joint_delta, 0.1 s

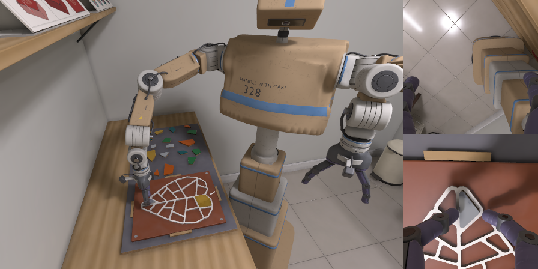R joints 82 28 -125 60 -52 12 -91, 454 -351 48, 0 0 -100, -77 -64 0, 28, tips 0 -23 146, 0 22 147. L joints 119 40 -111 125 -76 16 -96, 324 261 284, 0 0 -100, 0 -100 0, 126, tips 0 75 146, 0 -74 147. Torso joints 627. Base. Camera 868 157 753, -72 -42 -55, -49 87 -3

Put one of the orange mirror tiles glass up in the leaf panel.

R509507503515492497505500t500500500i500500500 B500500500
